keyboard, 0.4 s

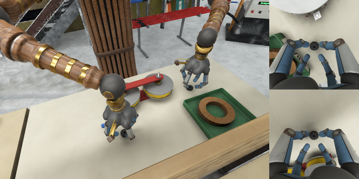R -86 575 294, 0 100 0, -57 0 82, 54, tips 0 -37 179, 37 0 178, 0 37 179, -37 0 178. L 308 575 580, 0 100 0, -64 0 77, 55, tips 0 38 178, 37 0 178, 0 -37 178, -37 0 178. Base. Camera 627, -4 73 69, 100 6 0

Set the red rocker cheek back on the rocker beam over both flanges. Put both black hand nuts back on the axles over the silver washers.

R> f28 s1 x8 thumb 0 3 -1 index -5 0 -2 middle 0 -6 -2 ring 5 0 -2 L> d1 f27 w1 x8 thumb 0 -5 1 index -5 0 1 middle 0 4 1 ring 4 0 1
